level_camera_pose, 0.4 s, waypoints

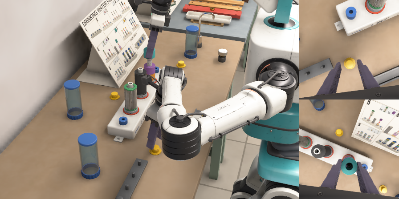R 1 777 1467, -20 98 2, 6 0 100, 42. L 21 898 1091, -17 98 11, 55 0 84, 47. Base. Camera 1807, 0 56 83, 100 0 0
R500694617480598502506500600042 L505724523483598511555500584047 B500500500

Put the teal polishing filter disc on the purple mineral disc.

R500696617479598502506500600032 L505724523483598512555500584047
